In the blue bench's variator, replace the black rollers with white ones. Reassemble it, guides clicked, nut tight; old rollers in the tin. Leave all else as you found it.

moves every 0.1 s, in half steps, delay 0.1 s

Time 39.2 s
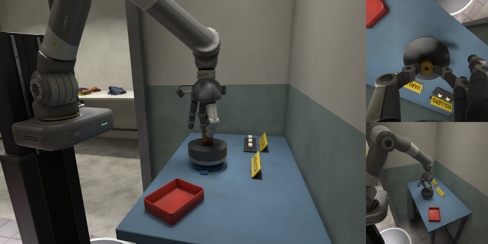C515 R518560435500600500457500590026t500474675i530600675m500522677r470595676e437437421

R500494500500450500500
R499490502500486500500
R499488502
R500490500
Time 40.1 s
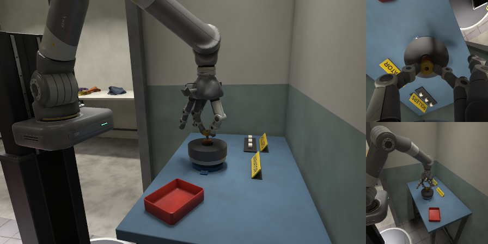C515 R518557435500600500439500579026t500474675i530600675m500523677r470595676e436436419

R526482517500520500500
R553494536500540500500
R577514553500560500500
R586542560499566502500
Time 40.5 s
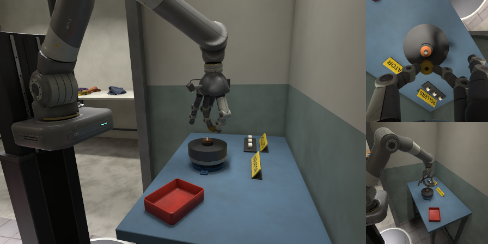C515 R532558444500600500470499595026t500474675i530600675m500523677r470595676e445441423

R581564556498562499500
R566586543499550497500e579568522
R547596530501536498500
R526588517501522498500
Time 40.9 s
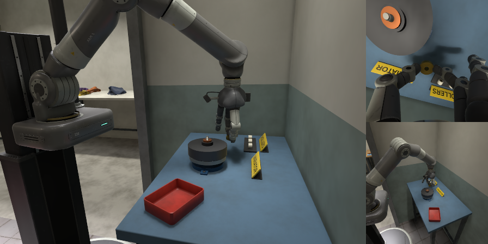C515 R544574453499600500502500600026t500474675i530600675m500523677r470595676e463456428

R510568508
R502542501
R499522497501500498500
R498510499
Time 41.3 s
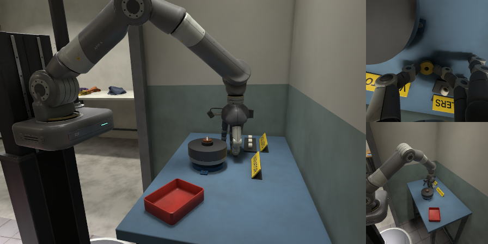C515 R545585454499600500506500600026t500474675i530600675m500522677r470595676e467461429

hold
hold
Rt500515495m500480493
Rt500506501i500499500m500486497r500499500
Rt500481508i500496502m500509504r500498501
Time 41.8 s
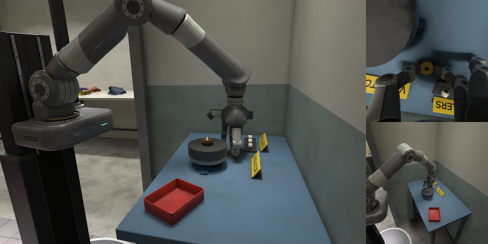C515 R546585454500600500506500600026t500474675i530600675m500523677r470595676e467461429

Rt500452506i500493502m500539506r500497501
Rt500439500i500492503m500562502r500497502
Rt500446496m500556497r500497501
Rt500469494m500532497
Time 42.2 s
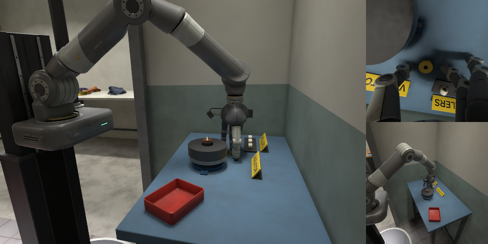C515 R545585453500600500506500600129t500423681i530591678m500574683r470592678e467461429

Rt500485494m500517494
Rt500490495m500514495
R501498498t500491496m500511496
R501484498t500496498m500503499
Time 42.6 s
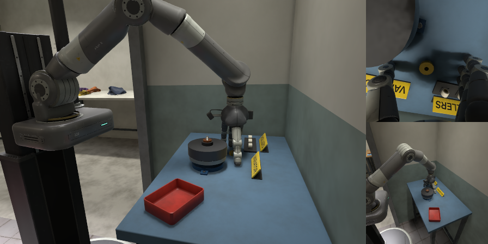C515 R545585454500600500506500600152t500409676i530591678m500592677r470590678e467461429

R498464499t500500501m500497501
R494436498500502500500m500496501
R490412492500506500500t500502501
R477398482500514500500
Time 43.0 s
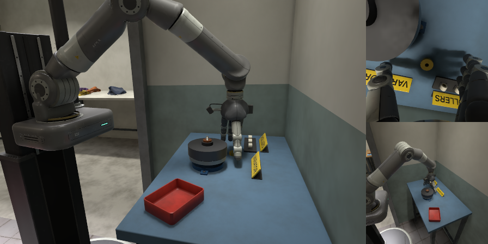C515 R545575453500600500507500600152t500406676i530591678m500591678r470590678e462454429

R457398469500524500500
R435420455499536502500
R417452444499546502500
R412498440499550502500
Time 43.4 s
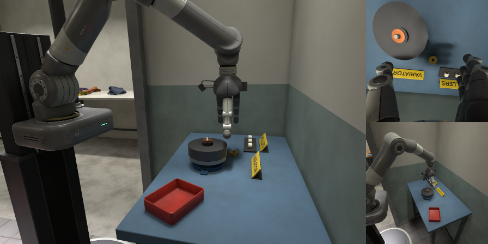C515 R531555444501600500533500594152t500407676i530591678m500591678r470590678e445440428

R417538444501546503500
R447564464501530503500
R477572482499514502500
R493562496
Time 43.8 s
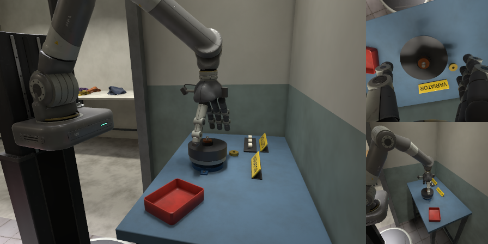C515 R519567435500600500555500583152t500407676i530591678m500591678r470590678e441438426

R498544499
R498522499
hold
hold
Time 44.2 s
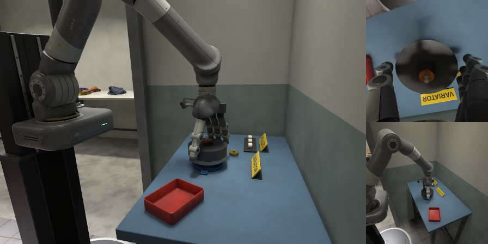C515 R518573435500600500555500583152t500407676i530591678m500591678r470590678e444440426

Rt500504500i500496500m500495500r500496500
Rt500512500i500488500m500487500r500488500
Rm500487500r500488500
Rt500510499i500489500m500488500r500489500
Rt500507499i500489500m500488500r500489500
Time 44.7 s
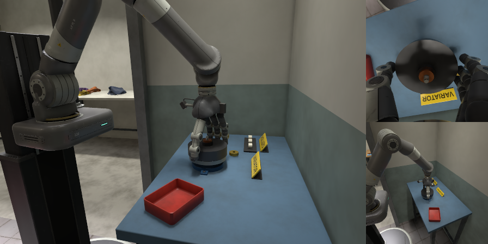C515 R518573435500600500555500583134t500419676i530578678m500576678r470577678e444440426

Rt500507500i500489500m500489500r500489500
Rt500498501i500501500m500499501r500501500
Rt500507503i500500501m500495502r500500501
Rt500516504i500497501m500491502r500497501
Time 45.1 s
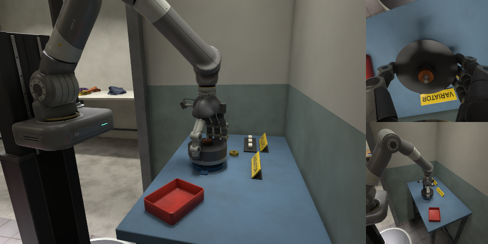C515 R519573435500600500555500583133t500419676i530572679m500575678r470571679e444440426

Rt500520504i500492502m500489502r500492502
R500498500i500490500m500484501r500490500
R502486501t500520501i500491500m500482501r500490500
R502468501
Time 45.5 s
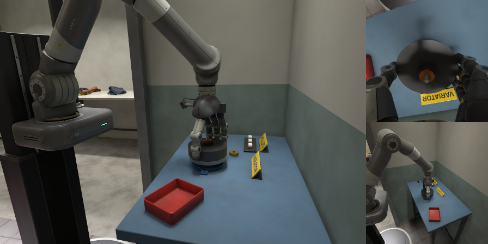C515 R519572435499600500555501583129t500422677i530568679m500574678r470569679e443439426

R500448500
R500436500i500493501
R500430500
R501430496
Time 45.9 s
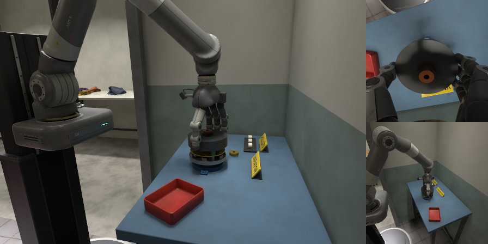C515 R519559435500600500555500583129t500423676i530568679m500574677r470569679e437435428

R509426484500506500500
R519426466500512500500
R534448435500520500500
R546478410500526500500
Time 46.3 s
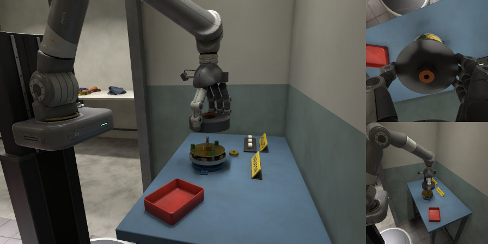C515 R522545430501600500560500580129t500423676i530569679m500574677r470569678e433433427

R555512396501530503500
R555536396500530500500
R551556401498530499500
R547566408498528499500
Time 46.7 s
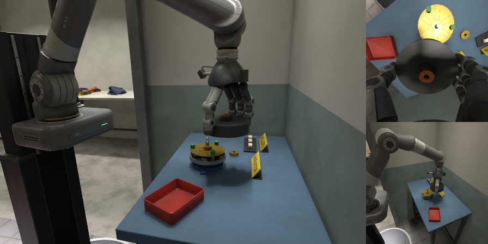C515 R535551405499600500579501562129t500423676i530569679m500574677r470569678e445443418

R544580416499526497500
R539590425499522497500
R529596442499516497500
R521594461499512497500
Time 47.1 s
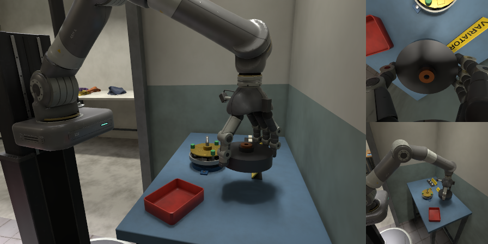C515 R542567389499600500587501548129t500423676i530569679m500574677r470569678e458457410

R511576478
R504552493499502497500
R501530498
R499520502
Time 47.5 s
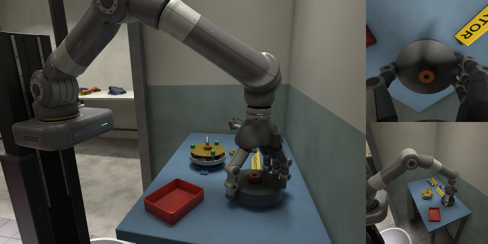C515 R545583385499600500590501544129t500423676i530569679m500574677r470569678e462465407

hold
hold
hold
R500500500t500516503i500494501r500494501
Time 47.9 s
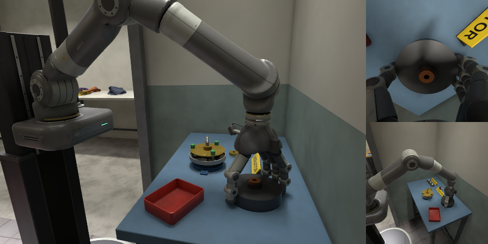C515 R545584385500600500590500545129t500422676i530569679m500574677r470569678e463465407

Rt500511503i500502500m500487503r500500501
Rt500503503i500521498m500498503r500521498
Rt500489500i500535492m500510502r500541489
Rt500484499i500548481m500514501r500545484
Rt500488499i500531485m500512499r500535481
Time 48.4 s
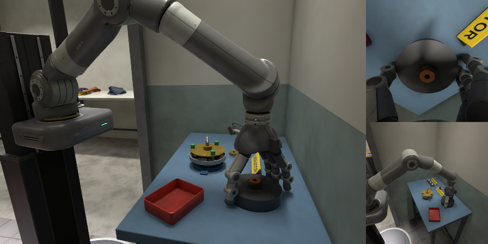C515 R545584385500600499589500545152t500411677i530610668m500587679r470612667e463465407

Rt500495500i500518489m500507499
Rt500498499i500510492m500502499r500506495
Rr500506494
R500498500
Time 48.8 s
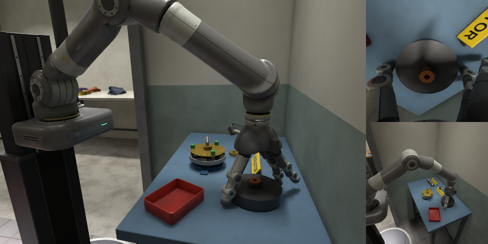C515 R545584385500600500590500545152t500408676i530624658m500590678r470620661e463465407

R500480500t500499500
R500462500r500503497
R500454500r500503497
R498458499r500503497
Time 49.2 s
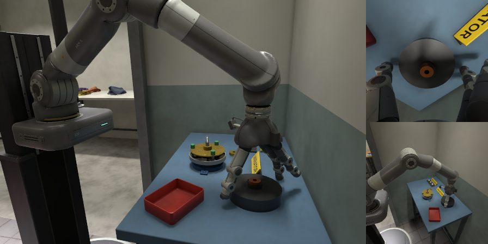C515 R545576385500600499589500545152t500407676i530624657m500590678r470618662e461462408

R501474498r500503497
Rr500503497
hold
hold
